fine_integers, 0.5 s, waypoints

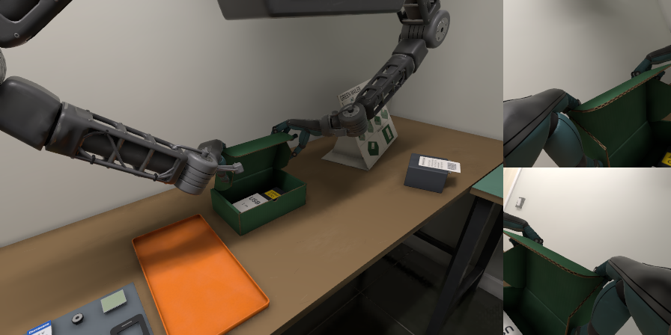R 190 -83 164, 35 48 -80, 74 38 56, 55, tips 15 11 124, 24 82 125, 6 79 125, -10 40 66. L 180 117 164, 39 -46 -80, -77 31 -56, 55, tips 15 -10 124, 24 -81 125, 6 -79 125, -10 -40 66. Base. Camera -444 401 513, 76 -45 -46, -53 -85 -4
18969,-8285,16442,14127,25447,9612,5455,1468,1089,12414,2391,8161,12547,636,7928,12549,-990,4013,6592,18031,11750,16441,-15168,24558,-9540,5503,1451,-1002,12408,2393,-8091,12538,632,-7918,12512,-1003,-4012,6600,0,0,0

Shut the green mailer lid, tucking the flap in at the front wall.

16536,-7810,13153,10393,25826,10143,5862,1677,924,12435,2391,8346,12547,636,8128,12549,-990,4021,6571,15708,11111,13120,-11533,25181,-9892,5889,1599,-895,12428,2365,-8331,12539,632,-8118,12512,-1004,-4012,6611,-4,-8,-1
